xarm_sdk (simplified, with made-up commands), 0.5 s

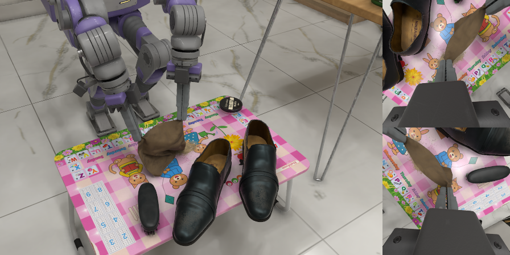R 605 -175 409, 14 19 -97, 80 -61 0, 2. L 591 -42 409, 17 -16 -97, -67 -74 0, 1. Camera 1243 -422 979, -66 41 -63, 52 85 1
right.set_servo_cartesian([604.6, -175.4, 409.0, -179.8, -13.9, 52.7])
right.set_gripper_position(17)
left.set_servo_cartesian([591.4, -41.5, 409.2, 179.8, -13.6, -41.9])
left.set_gripper_position(8)

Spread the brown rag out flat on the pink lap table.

right.set_servo_cartesian([618.0, -168.8, 432.8, -179.9, -14.0, 47.9])
right.set_gripper_position(0)
left.set_servo_cartesian([616.8, -33.6, 433.2, 179.9, -13.9, -48.1])
left.set_gripper_position(0)
